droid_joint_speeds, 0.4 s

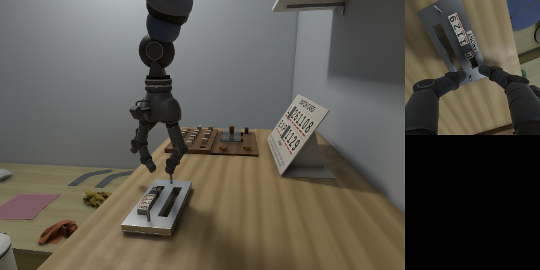R joints 94 112 -123 128 -67 -18 36, 262 -637 883, 1 1 -100, 41 91 2, 71, tips 0 -24 177, 15 21 178, -15 118 160. Torso joints 836. Base. Camera -299 -848 1122, 94 18 -27, 19 -98 -1

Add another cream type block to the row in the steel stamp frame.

[0.07, -0.44, 0.02, -0.27, 0.01, 0.17, 0.13, 0.53, 0.000, 0.000, 0.000, 0.000, 0.000, 0.000, 0.000, 0.000, 0.000, -0.001, 0.000, 0.000, -0.002]
